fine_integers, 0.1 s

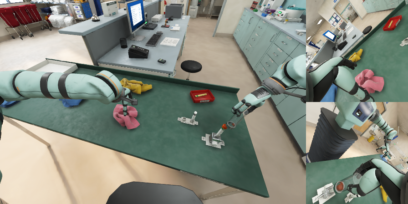R 410 -331 275, 0 0 -100, -26 97 0, 26, tips 13 19 104, 17 58 105, 3 59 105. L 430 143 266, 0 1 -100, -100 0 0, 81, tips 13 10 103, 18 -89 104, 3 -89 105. Base. Camera 100 5 640, 69 5 -72, 7 -100 0
41006,-33132,27481,4105,-31096,32,2645,1324,1918,10431,1717,5763,10515,339,5881,10471,42950,14294,26649,-22180,22181,36,8060,1276,1031,10332,1780,-8901,10427,344,-8949,10526,0,0,0

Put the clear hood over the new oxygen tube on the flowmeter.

41445,-32049,27979,6121,-30755,15,1155,1464,3743,9929,1673,4496,10137,373,5340,10315,42946,14285,26647,-22189,22192,25,8060,1276,1031,10332,1780,-8900,10427,344,-8949,10526,7,3,-1
